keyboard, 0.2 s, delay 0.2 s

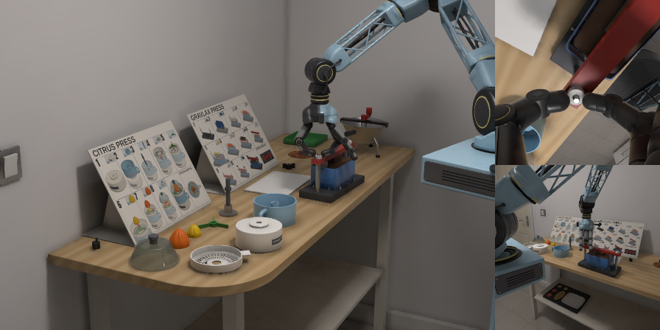R 233 660 2344, 1 100 -1, 100 -1 2, 15, tips 0 -22 158, 30 114 166, 0 16 160, -30 111 168. Base. Camera 813, 0 28 96, 100 0 0

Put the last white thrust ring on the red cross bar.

> z7 thumb 0 -3 0 index 0 4 -4 middle 0 4 0 ring 0 6 -3
